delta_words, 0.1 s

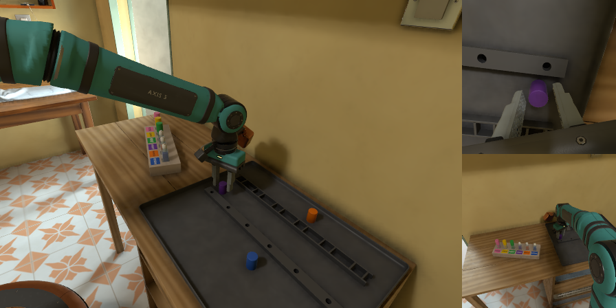R -1 474 618, -1 100 0, -85 0 53, 38. Camera 1278, 2 51 86, 100 -5 0

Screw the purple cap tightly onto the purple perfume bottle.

R left 1 down 1 tipaway 0 close 18
